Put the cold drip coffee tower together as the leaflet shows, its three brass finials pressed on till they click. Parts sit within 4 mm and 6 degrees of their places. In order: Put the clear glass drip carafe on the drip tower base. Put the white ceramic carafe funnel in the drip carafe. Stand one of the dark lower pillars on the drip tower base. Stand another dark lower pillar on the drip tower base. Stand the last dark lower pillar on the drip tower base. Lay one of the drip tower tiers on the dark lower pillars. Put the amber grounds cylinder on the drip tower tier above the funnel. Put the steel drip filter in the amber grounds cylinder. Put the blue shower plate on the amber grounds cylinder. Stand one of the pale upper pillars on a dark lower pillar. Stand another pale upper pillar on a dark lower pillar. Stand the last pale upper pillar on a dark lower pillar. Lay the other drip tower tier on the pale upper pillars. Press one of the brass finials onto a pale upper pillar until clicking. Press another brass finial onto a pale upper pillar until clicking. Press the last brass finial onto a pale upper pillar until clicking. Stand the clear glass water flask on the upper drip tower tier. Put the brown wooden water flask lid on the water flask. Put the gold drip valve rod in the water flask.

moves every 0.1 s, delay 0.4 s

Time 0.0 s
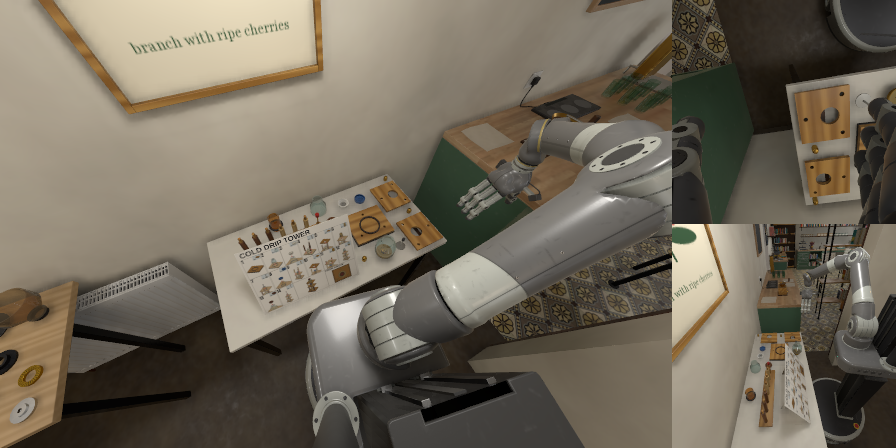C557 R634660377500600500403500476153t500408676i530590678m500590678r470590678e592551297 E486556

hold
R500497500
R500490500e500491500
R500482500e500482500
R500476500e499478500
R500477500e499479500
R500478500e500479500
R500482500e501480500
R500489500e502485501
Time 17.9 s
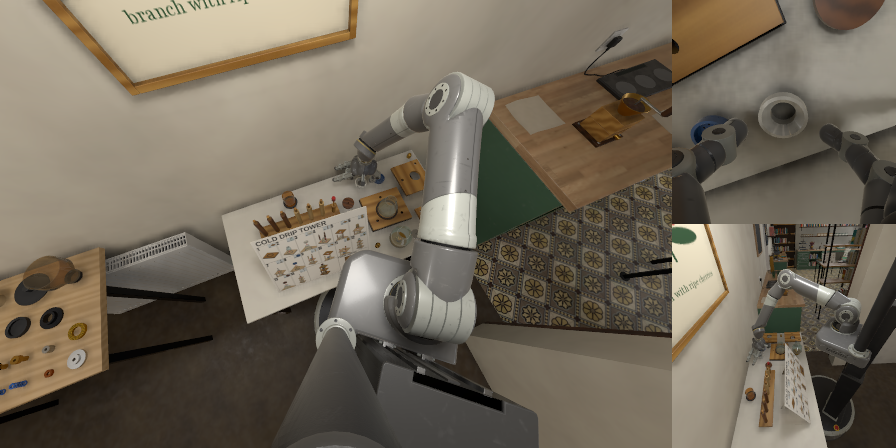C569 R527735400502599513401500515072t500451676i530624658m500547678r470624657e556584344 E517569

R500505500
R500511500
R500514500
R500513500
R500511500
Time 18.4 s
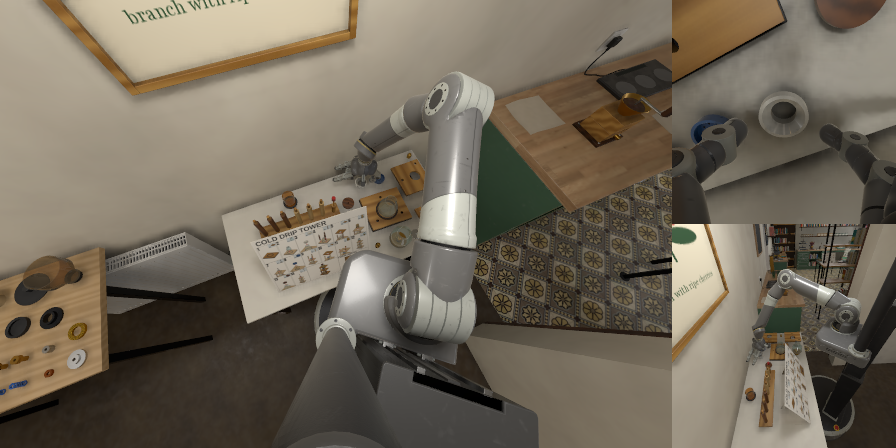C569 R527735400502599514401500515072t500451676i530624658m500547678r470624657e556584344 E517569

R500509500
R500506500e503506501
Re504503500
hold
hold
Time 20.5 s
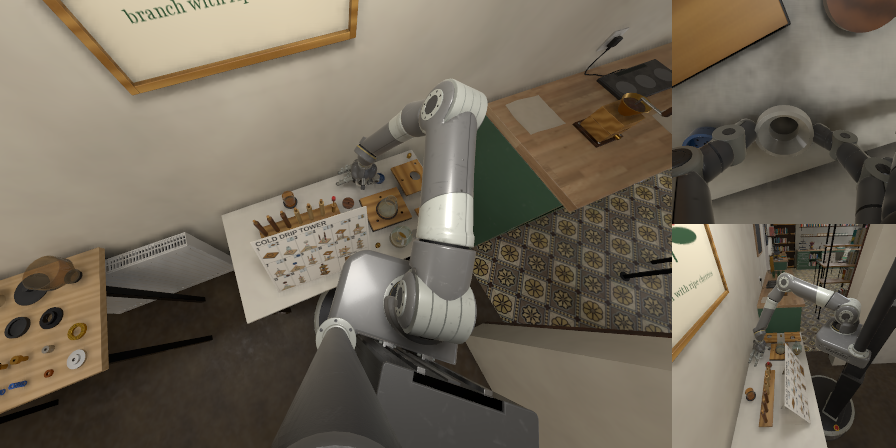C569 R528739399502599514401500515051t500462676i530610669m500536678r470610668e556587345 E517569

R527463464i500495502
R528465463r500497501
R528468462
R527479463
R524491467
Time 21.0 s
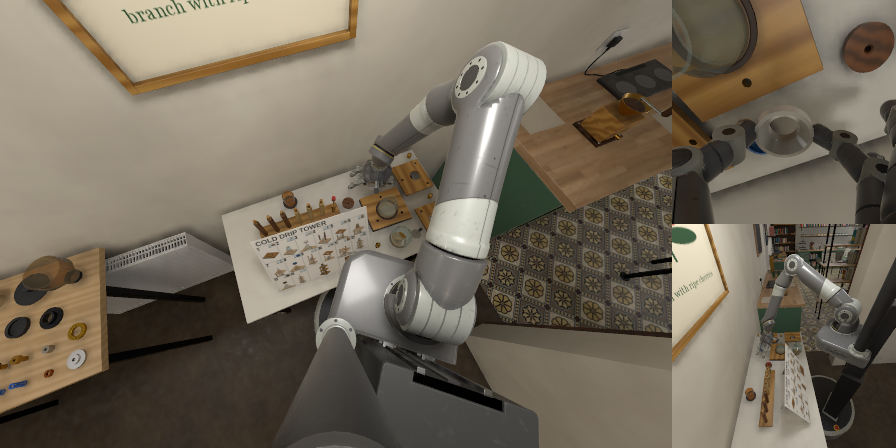C569 R540720383502599515401500515051t500462675i530599674m500536678r470598675e562564333 E517569

R515505479
R506512491
R501510497
hold
hold
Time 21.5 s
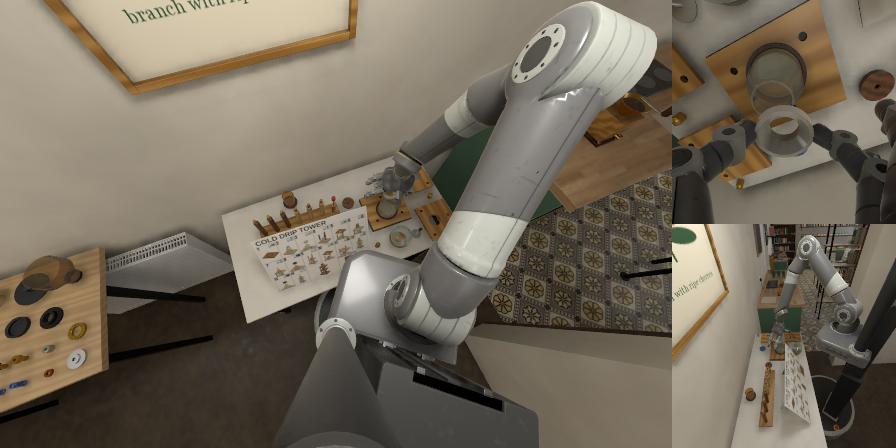C569 R554706364502599515401500515051t500462675i530595676m500536678r470595676e568547317 E517569

hold
R501500501
R501502501
R502504500
R501504500
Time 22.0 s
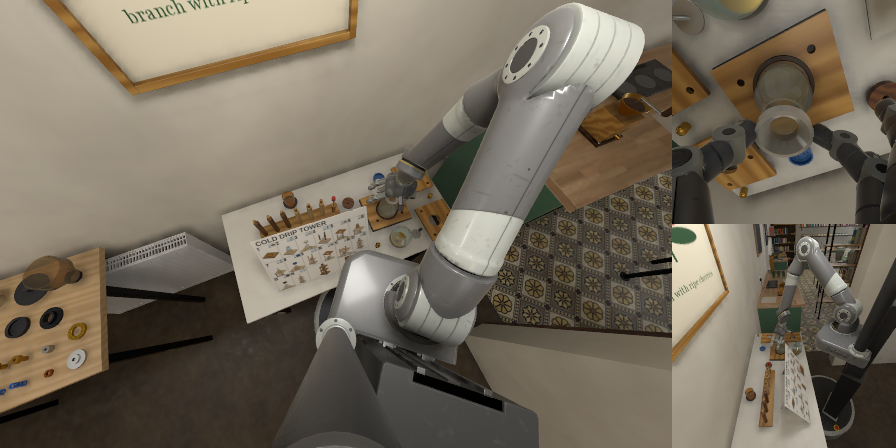C569 R556709361502599514401500515051t500462675i530595676m500536678r470595676e566548319 E517569

R500504500
R500504500
R500504500
R500504500
R500504500
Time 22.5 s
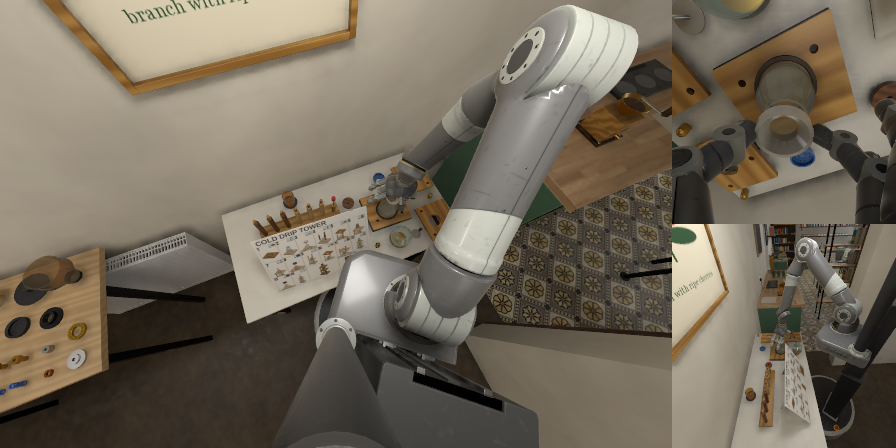C569 R556711361502599514401500515051t500462675i530595676m500536678r470595676e565549320 E517569

R500504500
R500504500
R500504500e501504504
R500504500e502504503
Re499502502
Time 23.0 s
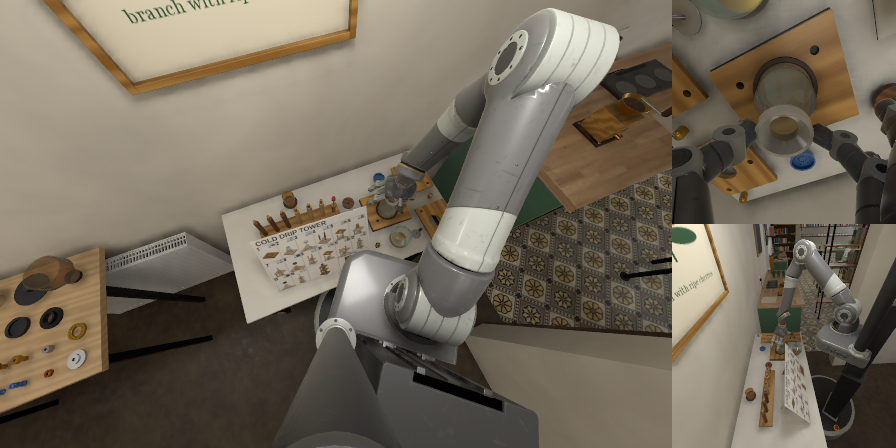C569 R556713361502599514401500515051t500462675i530595676m500536678r470595676e563551323 E517569

hold
hold
hold
Rt500509499m500485497
Rt500503499m500495499
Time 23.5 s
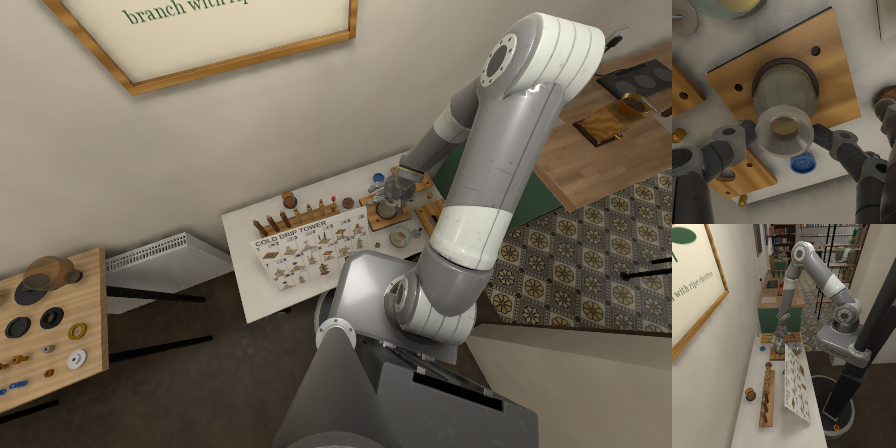C569 R556715361502599514401500515051t500462675i530595676m500536678r470595676e562552324 E517569

Rt500499500m500501500
R500500500t500498500m500502500
Rt500497500m500503500
R500499500t500496500m500504500
R500493500t500491500i500514493m500508500r500514493
R500486500t500493500i500520489r500520489
R498474500499502500500i500519488r500519488
R495464499499504500500i500514489r500515489
R484456496499506501500i500511492r500511492
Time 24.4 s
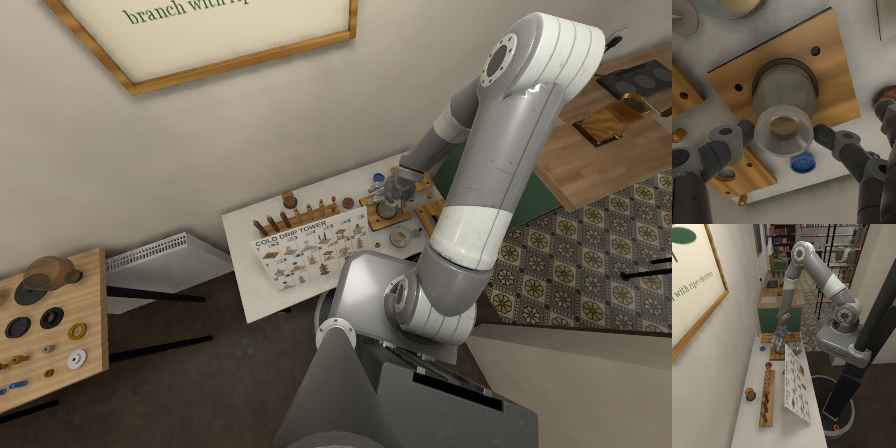C569 R556715361502599514401500515058t500459676i530595676m500539678r470595676e562552324 E517569

R471454495498508501500r500507494
R458462493497510501500i500504497r500503497
R448474491497510501500r500502498
R442486491498510501500i500501499r500505496
R439494490498511501500
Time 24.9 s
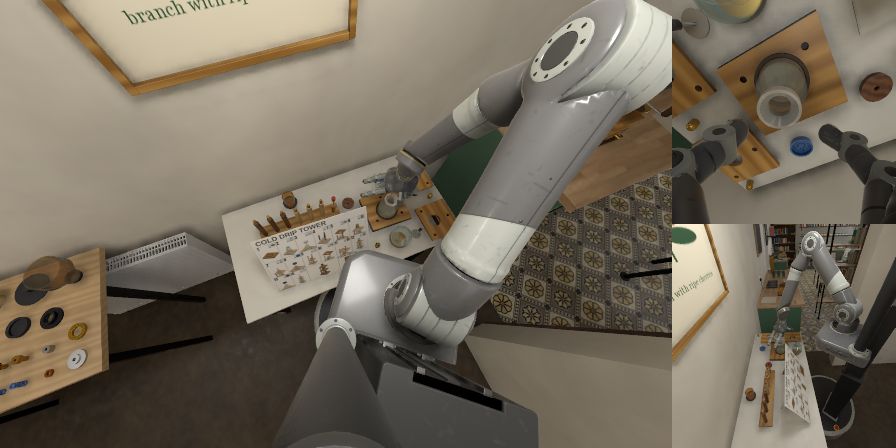C569 R553699361503599513402500520071t500452676i530620660m500546678r470621660e569542311 E517569

R439500490498511501500r500503497
R439503490497511501500
R440504489497511501500
R440505490498511502500e472511514
R440505490499511502500e472512513
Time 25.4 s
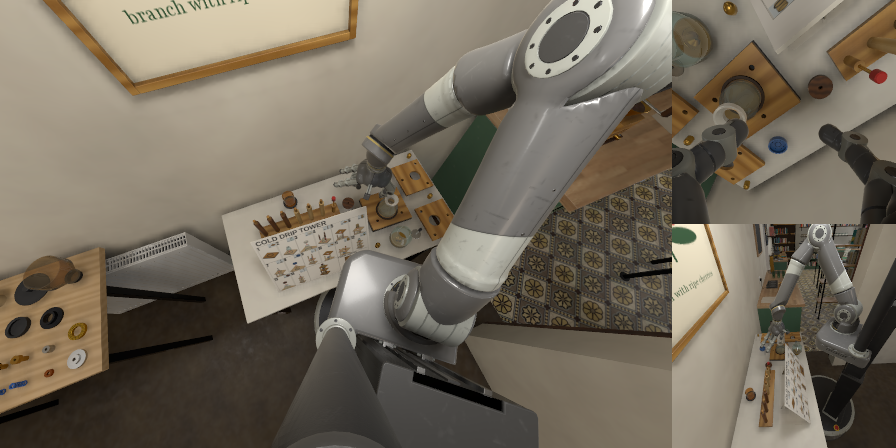C569 R525686356504600509408500539071t500452676i530624657m500546678r470624657e556535307 E517569

R441504489499510502500e469512512
R440504489498510502500
R440504490498510502500
R440505490499509502500
R441505490499509502500
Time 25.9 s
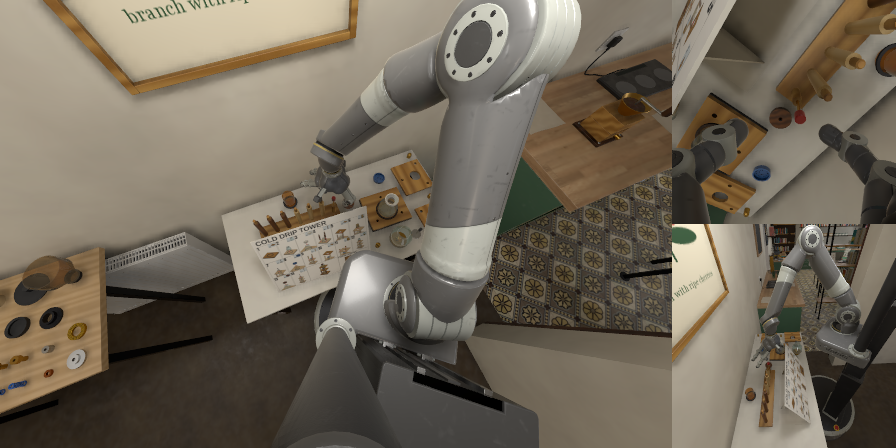C569 R492688350504600504419501559071t500452676i530625657m500546678r470625656e538540315 E517569

R446506490499508502500
R453507492500506502500
R467507494500504502500
R479506496
R491503498
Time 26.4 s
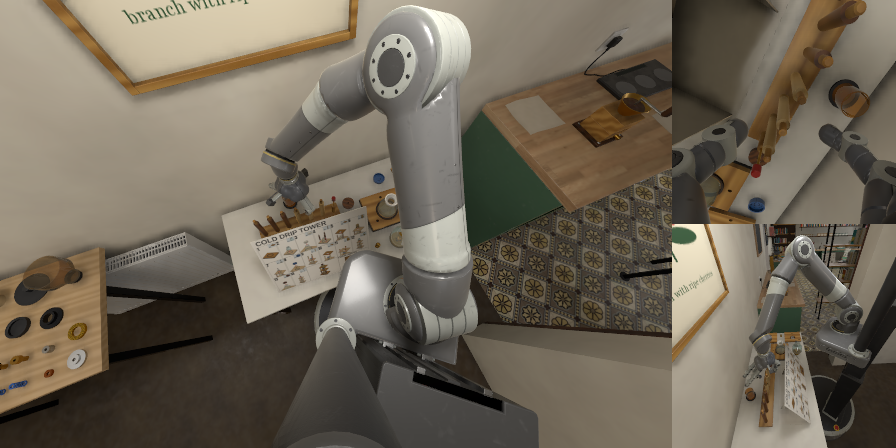C569 R458691345502600500432501573071t500452676i530625657m500546678r470625656e518548320 E517569

hold
R501500500
hold
Rt500504500m500496500
R501505500t500512500m500488500
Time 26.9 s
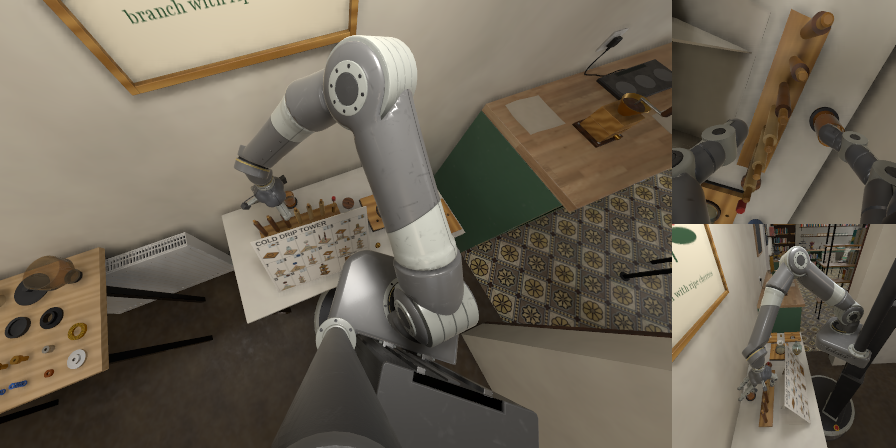C569 R442695342500600500437501577071t500452676i530625657m500546678r470625656e508555321 E517569

R501512500t500512500m500488500
R500520500t500512500m500488500
R500525500t500512500m500489500
R500522500t500503499i500499501m500495499r500499501
R501517500t500502500i500501500m500498500
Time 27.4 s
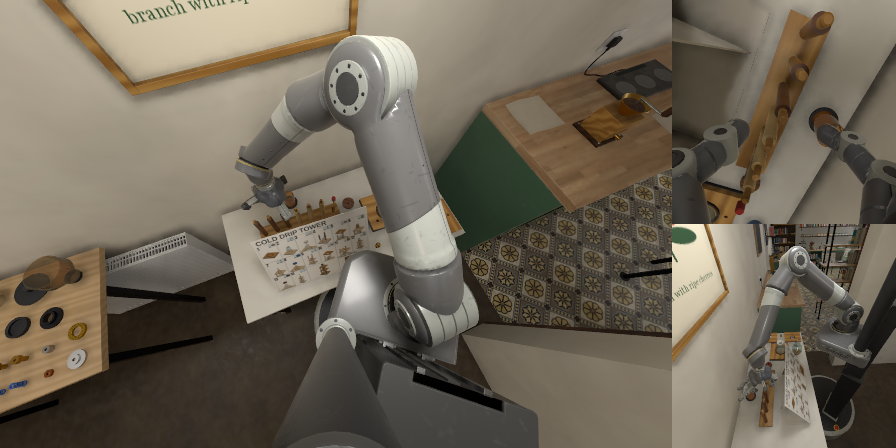C569 R442696342500600500437500577063t500456676i530625657m500542678r470625656e508555321 E517569

R501513500t500502500i500500501m500497500
R500510500t500507499i500496504m500490498r500495504
R500505500t500500501i500499500m500499500r500501500
Rt500504499i500498501m500494498r500499501
Rt500500501i500502498m500503501r500503498
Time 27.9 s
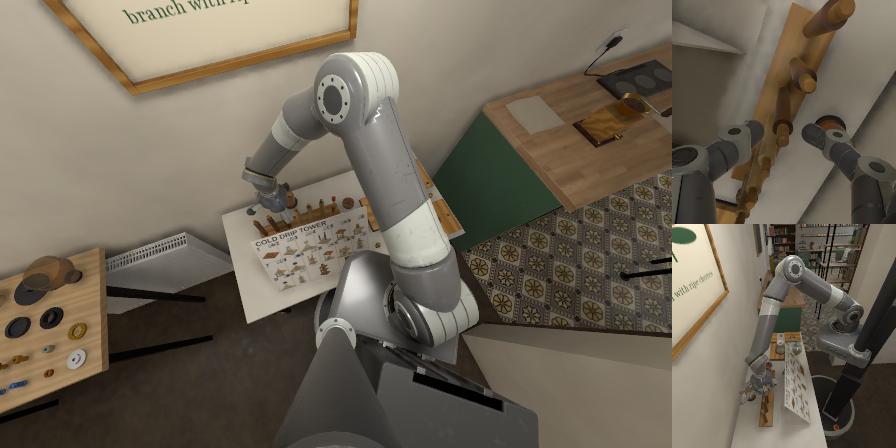C569 R442707342500600500437500577037t500468675i530625657m500528678r470625657e503562324 E517569

R500500500m500503501
Rt500503500m500499501
Rt500511500m500490501
Rt500512500m500489500
Rt500504499i500499501m500495498r500499501
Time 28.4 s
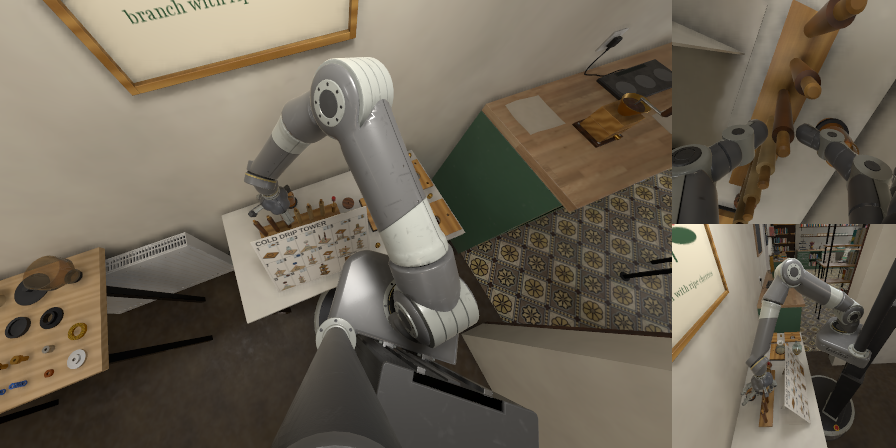C569 R442710342500600500436500577027t500472675i530622658m500522677r470624658e502563325 E517569

Rt500507497i500494505m500489495r500496503
Rt500511495i500493506m500480491r500492506
R500499500t500513495i500492506m500479491r500493506
R500494500t500514495i500492506m500478491r500492506
R500489500i500492506m500479491r500492506
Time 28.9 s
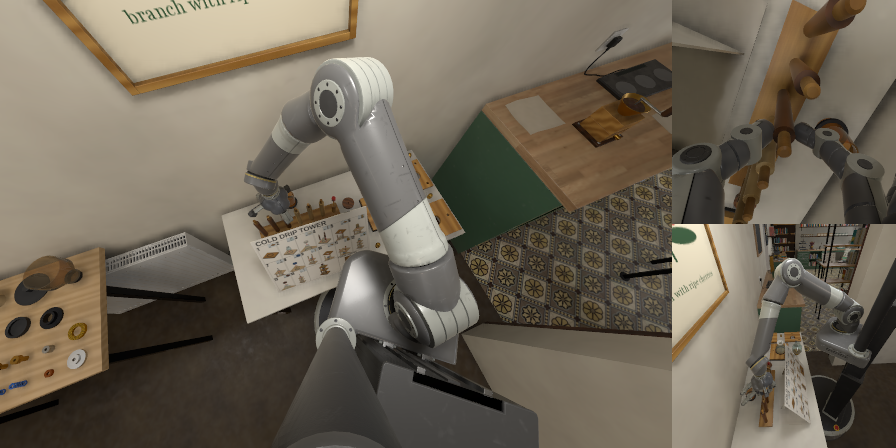C569 R442710342500600500436500577018t500479676i530624657m500519679r470625657e502563325 E517569

R501483500i500492505r500492506e508491498
R501477500i500492505r500492505e511487496
R502465500i500492505r500492505e515479491
R503453500i500492505e519473486
R507444500i500492504r500494503e524469482
